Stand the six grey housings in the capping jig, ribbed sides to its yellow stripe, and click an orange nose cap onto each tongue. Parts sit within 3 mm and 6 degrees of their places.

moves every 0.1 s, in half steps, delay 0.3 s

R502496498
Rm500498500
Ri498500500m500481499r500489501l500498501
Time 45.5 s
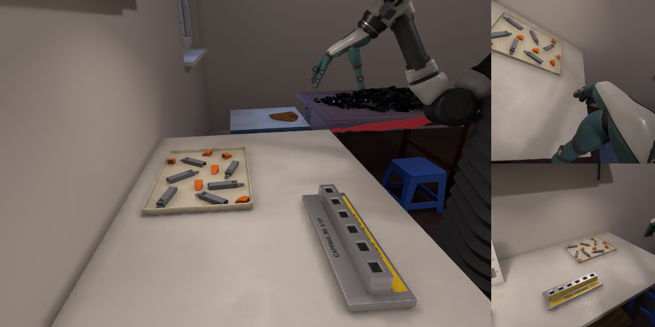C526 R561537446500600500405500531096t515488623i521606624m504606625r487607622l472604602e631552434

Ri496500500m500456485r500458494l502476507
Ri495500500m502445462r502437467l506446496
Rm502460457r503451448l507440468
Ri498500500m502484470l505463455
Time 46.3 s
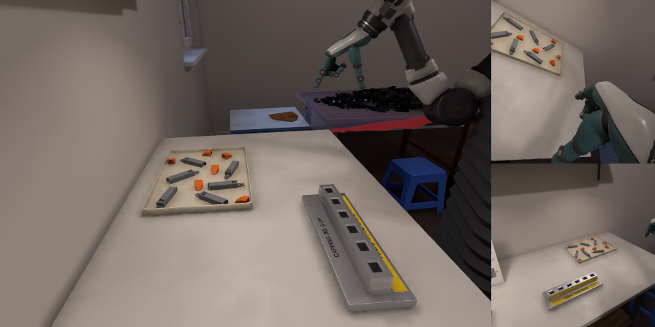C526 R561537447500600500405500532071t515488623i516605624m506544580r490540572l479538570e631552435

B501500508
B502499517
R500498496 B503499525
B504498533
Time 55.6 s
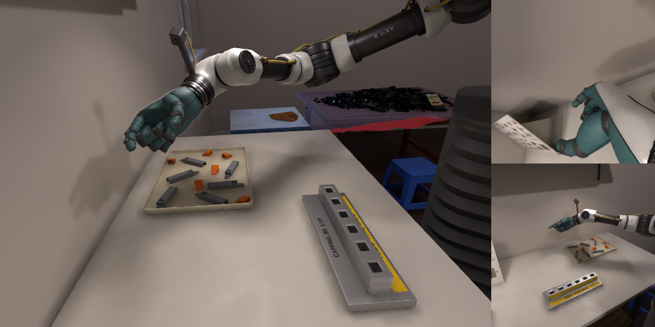C526 R462537357512519402408539497038t515509624i515582625m506543574r490540566l479539560e548524451

R524552569576488514500t500509500i500496500
R530554575576490512500t500502499i500495499
R535554581576492510500t501513496i502482495m500500498r500501498l500500498
R539554589576496508500t500506499i500495499m500500499r500500499l500500499
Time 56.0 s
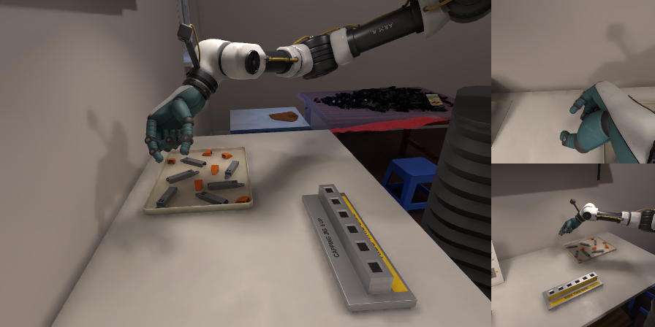C526 R465550370514566427404527506018t515522625i516569625m506543574r490540566l479539560e548520454

R543554595576500506500t501517496i502487496m500500498r500500498l500500498
R547552601576504504500t500497501i499504502m500500501r500500501l501500501
R549548600572506502500t499492502i498509502
R549540590560508500500i498511503
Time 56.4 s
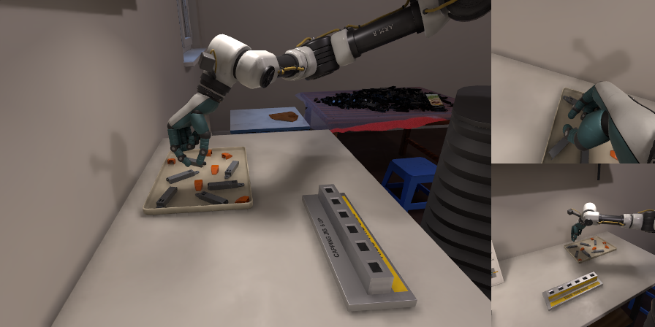C526 R471563389510596472402514512002t516533622i517556623m506543573r490540565l478539558e550522456

R544530577548510498500
R536520555534508499500i500502501
R527514537524506497500
R517508521514504498500
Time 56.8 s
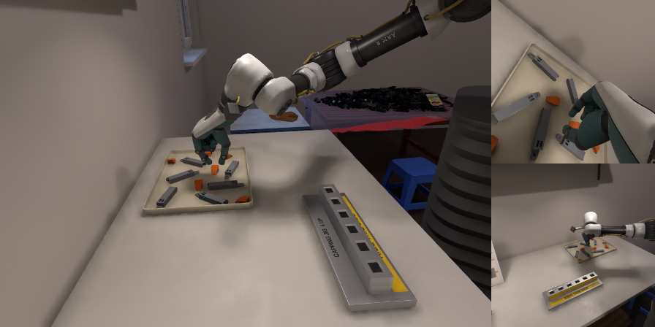C526 R479573411508598521402504520009t515529624i515563625m506543574r490540566l479539559e555531456

R510502512508504500500
hold
hold
hold
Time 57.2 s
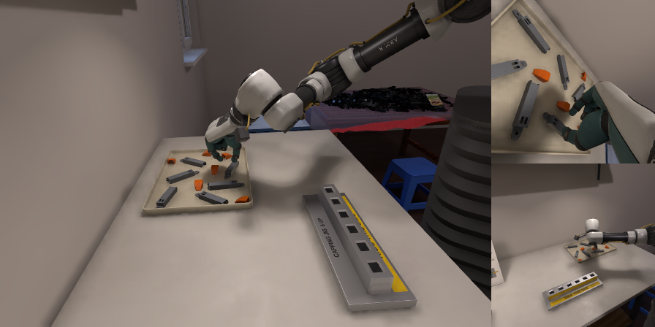C526 R485577420510592538403500525011t515528624i515565626m506543574r490540566l479539559e559535456

hold
hold
R500500500
hold
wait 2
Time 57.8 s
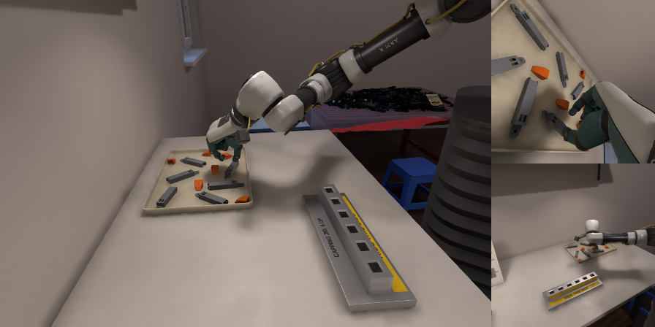C526 R485577421510591539403500526011t515528624i515565626m506543574r490540566l479539559e559536456

R502502498
R504510498
R506520498
R506524498
R504526498
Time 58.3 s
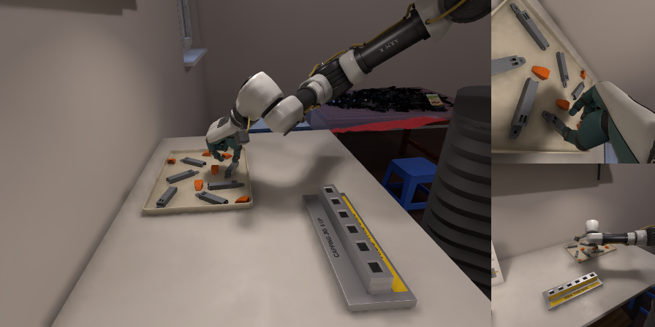C526 R485578421510591539403500526011t515528624i515565626m506543574r490540566l479539559e559537456

R502522498
R502514498500500500500
R502506500
hold
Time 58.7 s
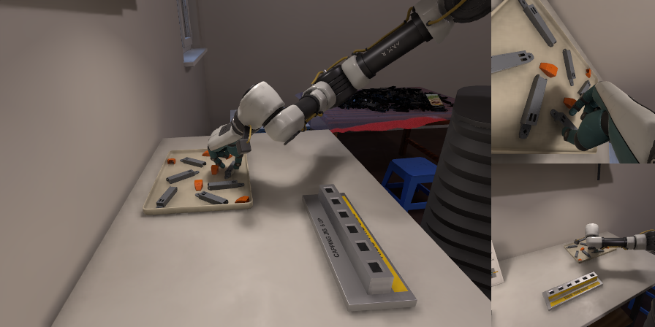C526 R486583421510591539403500526011t515528624i515565626m506543574r490540566l479539559e562541453

hold
Rt500505500i500495500
hold
Rt500505500i500494500
Rt500504500i501493500
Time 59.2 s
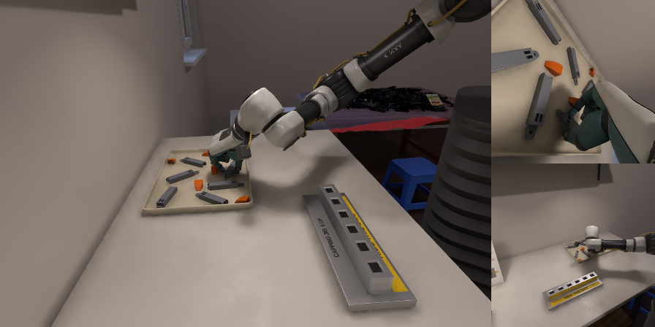C526 R486585421510591539403500526011t515528624i515565626m506543574r490540566l479539559e563543452

Rt501503499i501494498
Rt501510496i502487495m500500498r500500498l500500498
Rt502518493i503482492m500500497r500500497
Rt502520493i503481493m500500497l500500497
